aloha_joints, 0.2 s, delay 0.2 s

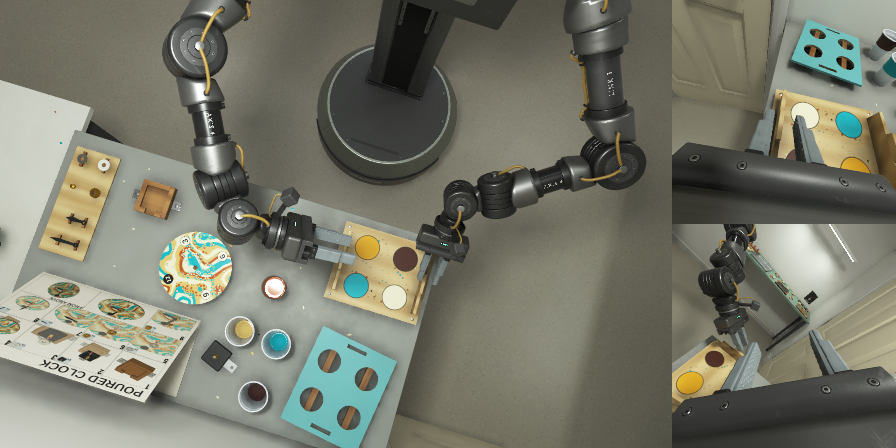R joints 91 16 -118 55 25 54 -138, 671 19 358, -10 97 -21, 49 23 84, 64. L joints 53 39 -84 100 -5 -62 -89, 650 223 101, 82 1 -58, 2 -100 1, 26. Torso joints 855. Base. Camera 761 16 1344, -13 -3 -99, -32 95 1
[0.932, 0.682, -1.467, 1.748, -0.088, -1.080, -1.554, 0.23, 1.585, 0.282, -2.066, 0.968, 0.434, 0.950, -2.416, 0.58, 0.855, 0.000, 0.000, 0.000]

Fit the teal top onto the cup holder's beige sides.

[0.932, 0.694, -1.395, 1.791, -0.199, -1.109, -1.509, 0.23, 1.587, 0.284, -2.068, 0.973, 0.434, 0.946, -2.416, 0.58, 0.855, 0.000, 0.000, 0.000]
